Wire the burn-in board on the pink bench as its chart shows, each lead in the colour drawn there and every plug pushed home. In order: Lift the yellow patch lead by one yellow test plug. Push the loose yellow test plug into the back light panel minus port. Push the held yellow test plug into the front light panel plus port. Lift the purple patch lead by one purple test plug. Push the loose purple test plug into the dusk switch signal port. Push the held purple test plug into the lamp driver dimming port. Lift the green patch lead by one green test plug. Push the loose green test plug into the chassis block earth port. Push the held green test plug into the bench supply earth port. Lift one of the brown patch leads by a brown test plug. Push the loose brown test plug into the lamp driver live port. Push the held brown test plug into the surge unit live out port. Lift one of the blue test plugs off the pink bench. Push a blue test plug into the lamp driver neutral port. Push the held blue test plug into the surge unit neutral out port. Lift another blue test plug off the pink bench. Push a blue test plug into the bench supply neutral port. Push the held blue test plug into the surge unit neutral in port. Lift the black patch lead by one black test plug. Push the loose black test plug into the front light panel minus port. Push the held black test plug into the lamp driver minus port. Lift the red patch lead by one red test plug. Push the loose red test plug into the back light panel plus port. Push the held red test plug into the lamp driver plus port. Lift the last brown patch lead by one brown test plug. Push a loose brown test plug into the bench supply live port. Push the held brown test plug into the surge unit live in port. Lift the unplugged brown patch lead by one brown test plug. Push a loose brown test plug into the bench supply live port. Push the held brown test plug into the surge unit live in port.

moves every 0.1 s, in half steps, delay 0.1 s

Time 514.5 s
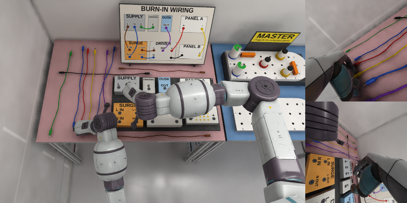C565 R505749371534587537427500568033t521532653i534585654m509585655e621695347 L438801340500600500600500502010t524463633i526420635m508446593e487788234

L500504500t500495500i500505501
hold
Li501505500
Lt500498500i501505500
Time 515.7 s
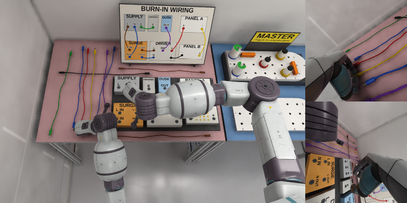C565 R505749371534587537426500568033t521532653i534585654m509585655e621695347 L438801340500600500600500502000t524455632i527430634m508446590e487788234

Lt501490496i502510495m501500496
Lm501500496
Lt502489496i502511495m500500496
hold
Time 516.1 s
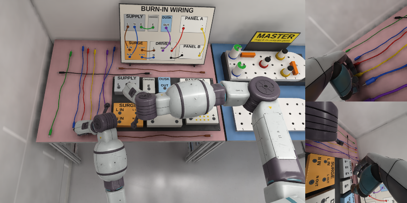C565 R506749371534587537426500568033t521532653i534585654m509585655e621695347 L439801340500600500600500502000t524455632i528430635m509446584e487788234

Lm500500496
hold
hold
Li500511494m500498498
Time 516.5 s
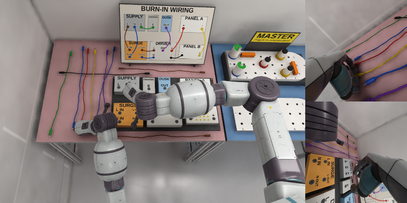C565 R506749371534587537427500568033t521532653i534585654m509585655e621695347 L439801340500600500600500502000t524455632i529430635m509446580e487788234

hold
hold
hold
L501482498
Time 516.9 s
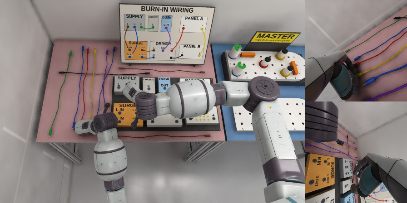C565 R506749371534587537427500568033t521532653i534585654m509585655e621695347 L439801340500600500600500502000t524455632i527430635m509444579e487788234

L500458500
L496422505504504501500
R498500499 L488400510508512503500e466484524
R482506496 L472384519515524506500e448482513
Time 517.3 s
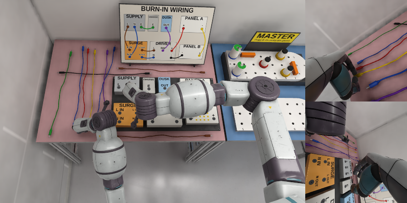C565 R505749371534587537426500568033t521532653i534585654m509585655e621695347 L438791340499600502600501500000t524455633i527430635m509444579e486787236

R464512489 L454382528523534506500e438482500
R435522480 L441382532529542509500
R414528474 L436384534533546510500
R396536470e395524491 L436386534534546511500
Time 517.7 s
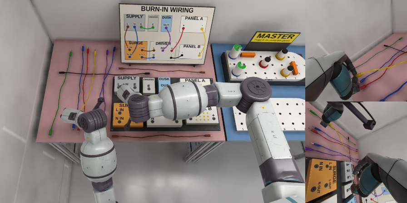C565 R497752368534587536427500568033t521532653i534585654m509585655e614697347 L429766347496598518597509476000t524455633i527430635m509444579e474784237

R388536469e389520484 L436382536535546509500
R394534469e394518480 L436382536535546509500
R408528472e410518477 L436382536534548511500
R433522479e436514483 L436386536536548511500
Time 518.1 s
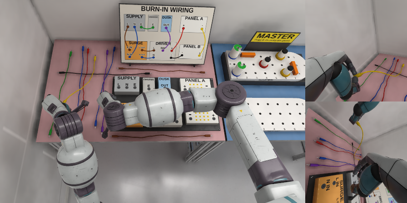C565 R475759362534587536427501568033t521532653i534585654m509585655e591701344 L417743355498591540583524450000t524455633i527430635m509444579e460778236

R456514486 L436384536537546509500
R481506495 L437388537535544509500
L441392538533544508500
L447402538531540507500
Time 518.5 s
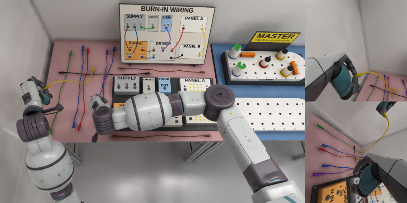C565 R467761360534587537427500568033t521532653i534585654m509585655e581703341 L405719363508581559562542434000t524455633i527430635m509444579e445769236

L453410536530536507500
L467420537528534506500
L479430539524530505500
L502446541518524502500
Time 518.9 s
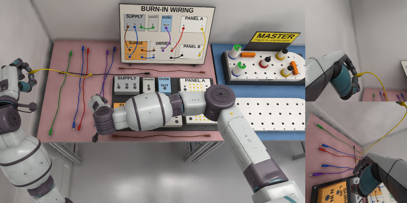C565 R467761360534587537426500568033t521532653i534585654m509585655e581703341 L398701371520570569541558429000t524455633i527430635m509444579e433758239

R500500500 L523462543513520500500
L537478539506514500500
L543488535502510501500e515496533
L546492532502508501500e519500530
